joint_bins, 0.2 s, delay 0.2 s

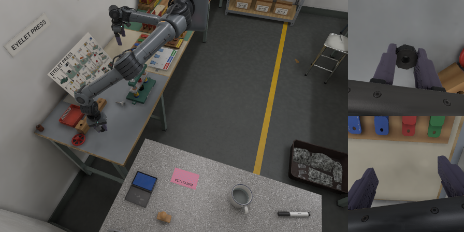R joints 18 -7 -7 92 -13 -111 21, 517 -138 935, 0 0 -100, 0 100 0, 94. L joints 80 61 -118 61 -54 12 26, 460 593 866, 0 0 -100, 93 36 1, 31. Torso joints 512. Base. Camera -63 1172 1919, 9 -55 -83, -99 -12 -4

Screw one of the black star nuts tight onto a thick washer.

128 128 128 128 128 128 128 255 134 143 139 169 113 111 172 58 128 128 128 128
